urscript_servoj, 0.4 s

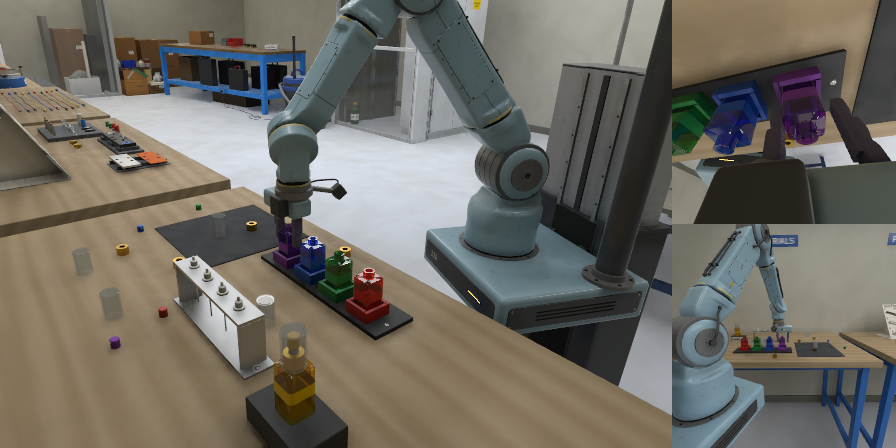R joints 3 31 5 116 -16 39 -28, 510 8 63, -1 -1 -100, 42 -91 0, 46. Torso joints 518. Base. Camera 637 818 448, -23 -89 -40, -97 24 2
servoj([0.0501, 0.5477, 0.0912, 2.0238, -0.2731, 0.6754, -0.4956])
rq_move(92)
set_torso([0.518])
set_base([0.000, 0.000, 0.0000])

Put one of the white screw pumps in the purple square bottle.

servoj([0.0385, 0.4963, 0.1004, 1.9588, -0.2973, 0.8109, -0.5285])
rq_move(180)
